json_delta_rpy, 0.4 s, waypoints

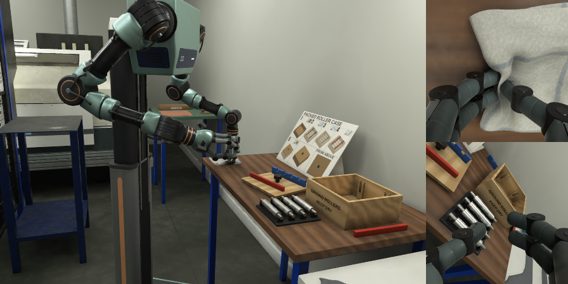R 328 -150 224, 84 41 -36, 51 -34 79, 22, tips 0 -20 145, 12 19 146, -12 19 146. L 242 390 17, -4 7 -100, -44 90 8, 0, tips 0 12 145, 12 -4 147, -12 -5 147. Base. Camera 476 -1208 525, -19 95 -24, 98 21 3

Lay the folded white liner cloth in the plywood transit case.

{"right": {"position": {"x": 0.3, "y": 0.7, "z": 0.1}, "grip": 0.17, "thumb": {"thumb_x": 0.0, "thumb_y": -0.2, "thumb_z": -0.3}, "index": {"index_x": 0.0, "index_y": -0.1, "index_z": 0.1}, "middle": {"middle_x": 0.0, "middle_y": 0.1, "middle_z": 0.0}}, "left": {"position": {"x": -0.7, "y": 0.5, "z": 25.1}, "rotation": {"roll": -0.1, "pitch": 0.1, "yaw": 0.1}, "thumb": {"thumb_x": 0.0, "thumb_y": -16.6, "thumb_z": -7.8}, "index": {"index_x": 0.0, "index_y": 14.8, "index_z": -6.9}, "middle": {"middle_x": 0.0, "middle_y": 13.9, "middle_z": -6.9}}, "base": {"forward": 0.0, "left": -0.1, "turn_left": 0.0}}
